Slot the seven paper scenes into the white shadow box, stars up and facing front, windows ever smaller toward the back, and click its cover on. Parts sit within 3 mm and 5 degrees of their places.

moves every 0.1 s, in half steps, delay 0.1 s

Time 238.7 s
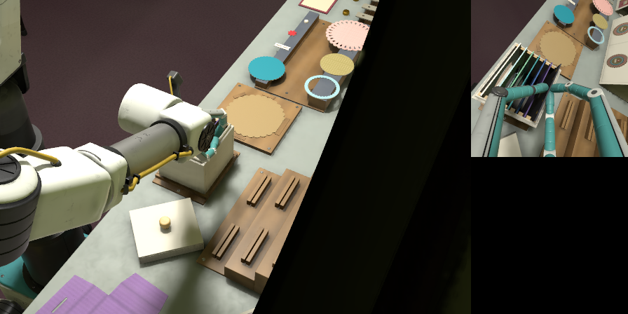C548 R490710454531576557589498454003t500491700i506505700m494504700e437614340

hold
Rt500498500m499500500
hold
hold
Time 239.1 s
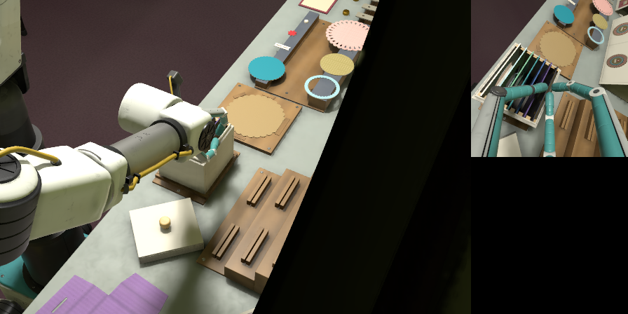C548 R490710454531576556589498454008t500490700i509506700m491505700e437613340

Rt500498500
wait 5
R497500503
hold
hold
R493474498t500492501i505503500m494503500
R488450489498502501500t500493501i503501500m497502500
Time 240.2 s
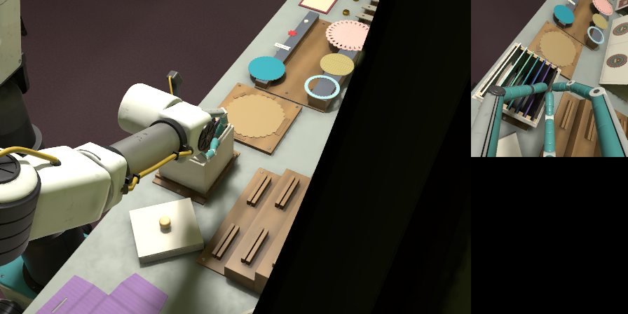C548 R490710454531576556589498454008t500489699i509506700m491505700e437613340

R481442477493512508500t500490501i507504500m493504500
R471456464487522516500t500492500i509505500m491505500e481436490
R462476453482530522500e484438493
R457488444482532525500t500498500e481444492
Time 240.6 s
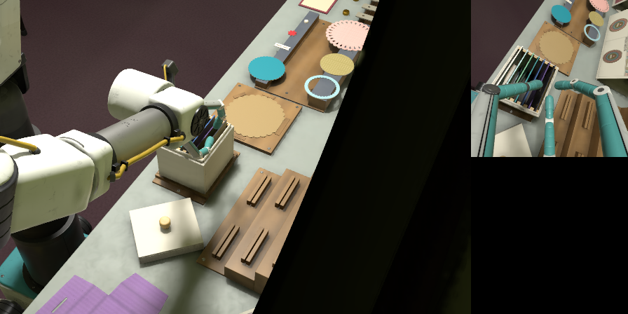C548 R487702449531580552586500448027t500478700i516510700m484509700e434606338

R455494438482534525500
R457496437482534525500
R456502440479534525500
R459506443479532525500
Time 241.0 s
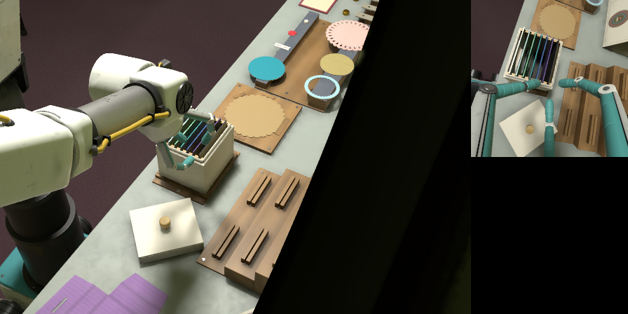C548 R480702437528589537573506432036t500476700i521512700m479512700e431597337

R464514449479532525500
R469524456480534526500e513484516
R474538462480534526500
R479548468479534525500
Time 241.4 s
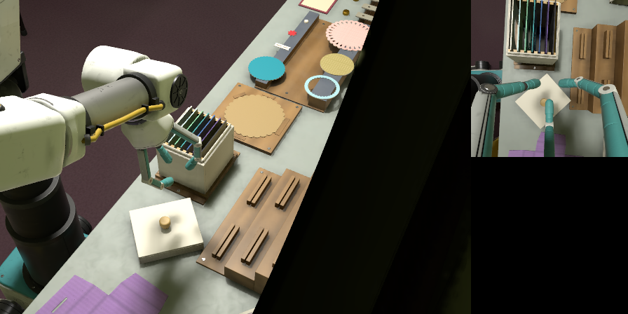C548 R473705426519596521556506418036t500476700i521512700m479512700e431593338

R483562475479532525500
R486568480480532524500
R490564488484528521500
R494552492487522516500
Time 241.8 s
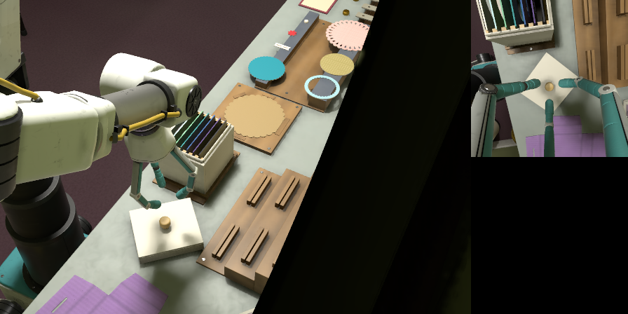C548 R469715419507600506537503407036t500476700i521512700m479512700e438596344

R496532498
R497514500
hold
hold
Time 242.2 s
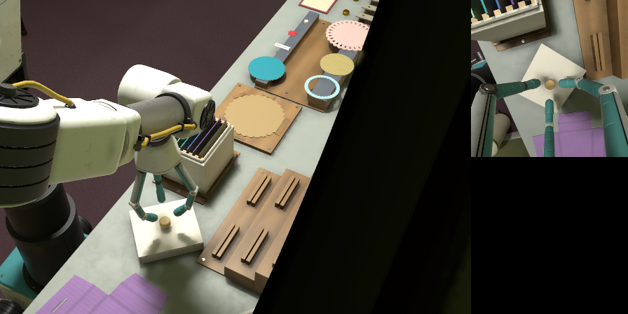C548 R467722418500600500528500404036t500476700i521512700m479512700e443600348

hold
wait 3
R501496502
hold
hold
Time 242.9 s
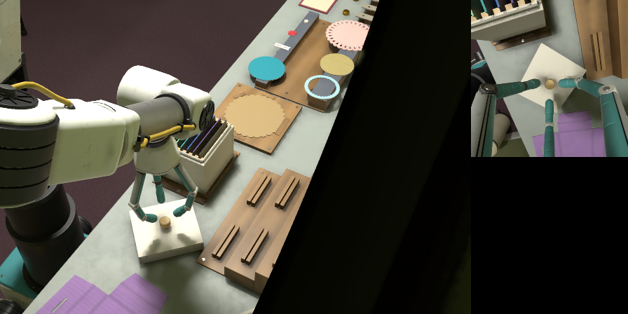C548 R467722417500600500528500404036t500476700i521512700m479512700e443600348

hold
R497514503498502501500t500501500i499499500m502499500e504504502
R496530501e508516507
R496542501e509526505
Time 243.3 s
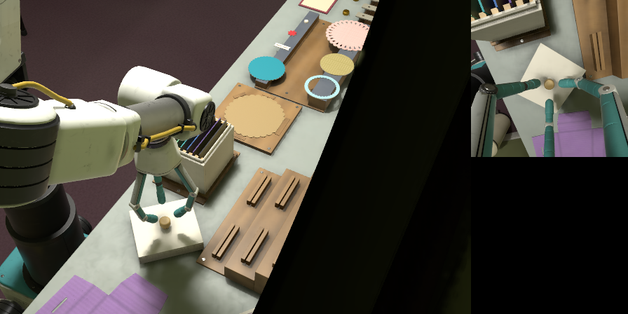C548 R467723417500600500528500404035t500476700i521512700m479512700e443600348

R496540501t500504500i498498500m503498500e507528502
R498536501t500506500i495497500m505497500
R497534503t500506500m505497500e501536494
R500522503t500506500i495498500m505497500e497530490
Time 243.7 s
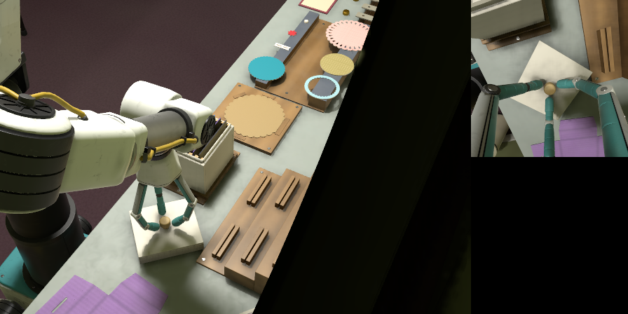C548 R467731417500600500527500404025t500481700i517510700m484509700e445604350

Rt500506500i495498500m505497500
Rt500506500i495497500m505497500
Rt500505498i495497498m506497498
R500500503t500512495i485491494m516491493
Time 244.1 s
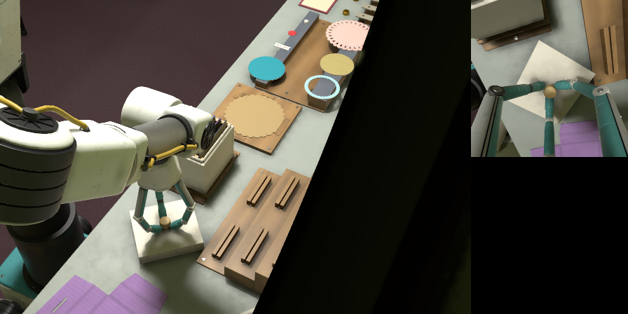C548 R467733417500600500527500404018t500485701i514508700m487508701e445608349

Rt500519492i476486489m525486488
Rt500521491i474485487m526485487
hold
Rt500520492i475485488
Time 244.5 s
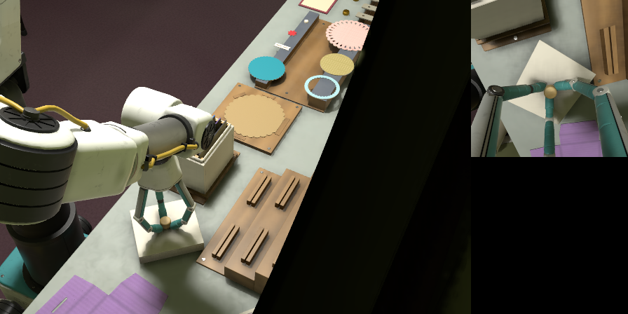C548 R467733417500600499527500404015t500487699i513508699m488507699e445608349

R498494501
R498478501
R500456503
R500424503
R498398504
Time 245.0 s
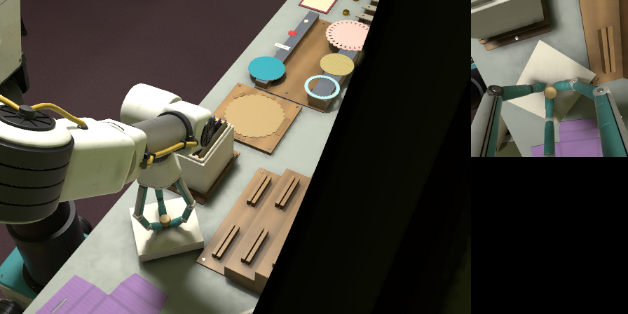C548 R467730417500600500527500404015t500487699i513508699m489507699e444606348

R498382504e468426482
R498378507500498500500e465428482
R504390520500494500500e479438499
R508412535500486500500e494452512
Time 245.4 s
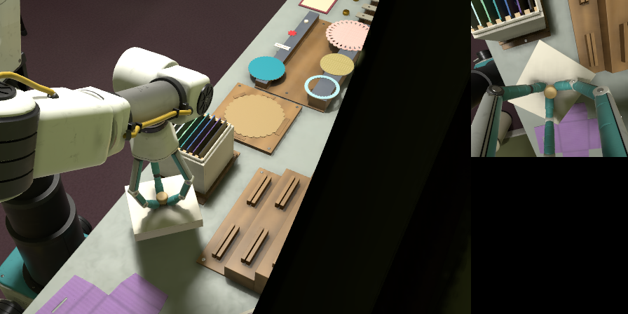C548 R467711417500600500528500404015t500487699i513508699m489507699e439594346

R512442547498474501500
R513466551498464501500
R514486558500460503500
R515496563500458500500
